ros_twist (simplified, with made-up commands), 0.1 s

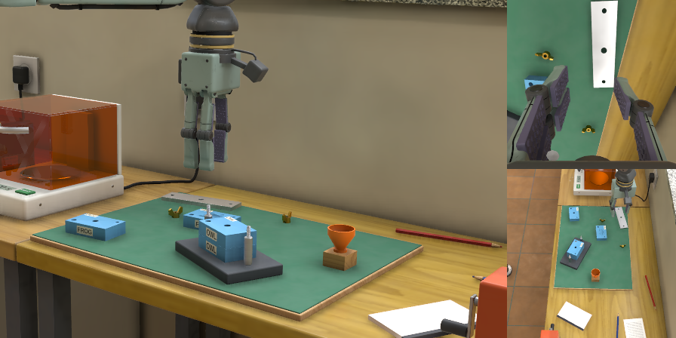R 810 173 92, -1 0 -100, 93 36 -1, 50. Camera 52 -766 346, 65 72 -22, 75 -66 3

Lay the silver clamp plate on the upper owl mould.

twist: {linear: {x: 0.030, y: 0.041, z: -0.053}, angular: {x: 0.00, y: 0.00, z: 0.10}}
gripper: {position: 0.050}
